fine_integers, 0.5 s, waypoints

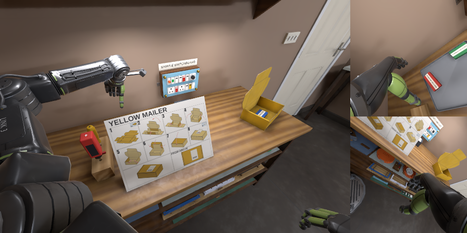R 330 -236 131, 1 1 -100, 64 77 2, 63, tips 15 8 125, 21 86 125, 4 86 125, -13 86 121, -27 88 109. L 442 588 213, -19 10 -98, -49 -87 1, 96, tips 15 14 122, 21 -108 123, 4 -108 125, -13 -109 121, -28 -106 101. Base. Head 31 40. Camera 94 45 592, 65 40 -64, 52 -85 0
33011,-23590,13147,10717,29463,235,6271,1483,802,12485,2097,8581,12536,397,8566,12529,-1260,8624,12128,-2719,8836,10939,44190,58787,21315,-29764,7820,3203,9600,1512,1393,12210,2065,-10771,12283,386,-10790,12462,-1284,-10894,12079,-2815,-10641,10091,0,0,0,5472,6992

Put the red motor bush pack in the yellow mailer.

33011,-23599,13134,10717,29468,255,6283,1476,834,12485,2076,8612,12534,404,8582,12481,-1257,8638,12129,-2719,8832,10940,44200,60358,7312,-30312,5689,3153,9600,1513,1385,12213,2061,-10774,12281,386,-10791,12449,-1288,-10921,12052,-2820,-10657,10117,7,1,1,5465,6994
